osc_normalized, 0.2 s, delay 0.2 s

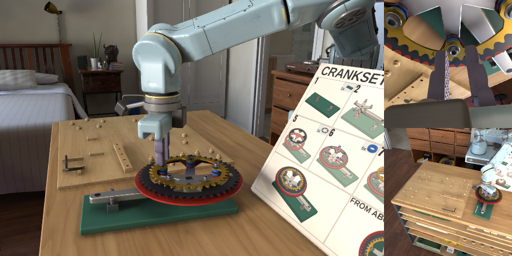R 661 143 925, -1 1 -100, 55 84 0, 18. Base. Camera 822 714 1156, -34 -89 -29, -93 36 1

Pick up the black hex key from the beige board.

[0.048, -0.060, 0.033, -0.011, -0.041, 0.396, 0.50, 0.000, 0.000, 0.000]
